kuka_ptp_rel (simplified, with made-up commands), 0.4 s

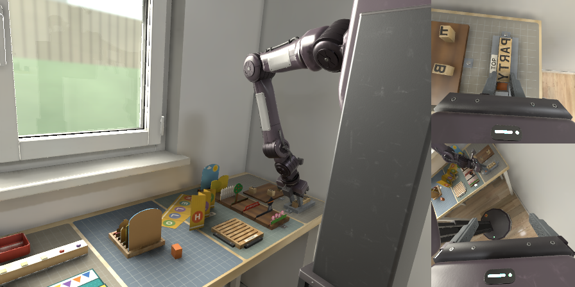R joints -13 129 26 132 -28 42 -72, 373 -114 470, 0 54 -84, 93 -31 -19, 110. L joints 41 81 -119 101 23 -23 -87, 317 437 32, 56 7 -83, 13 -99 0, 27. Torso joints 867. Base. Camera -612 -185 486, 60 76 -23, 79 -60 9

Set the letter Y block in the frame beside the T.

L: PTP_REL {A1 0.27, A2 0.04, A3 0.17, A4 0.18, A5 -0.80, A6 -0.44, A7 -0.04}
L: GRIP(38.7)
